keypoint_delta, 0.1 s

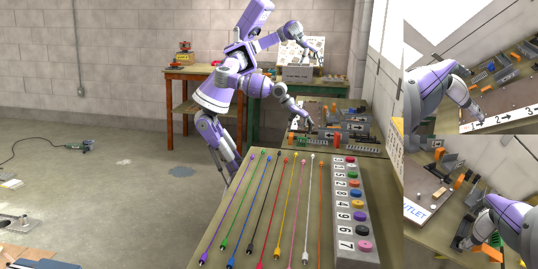R 475 567 1819, 0 100 -1, 96 0 -28, 81, tips 15 -1 124, 24 96 126, 6 95 125, -10 40 66. L 634 313 2297, 0 100 0, -99 0 14, 96, tips 15 12 123, 24 -105 124, 6 -106 125, -10 -40 66. Base. Camera 1499, 0 31 95, 100 0 0

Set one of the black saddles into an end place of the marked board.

R500506500510500497491500503t500506500i500496500m500495500r500500500 Lt500500500i500500500m500500500r500500500
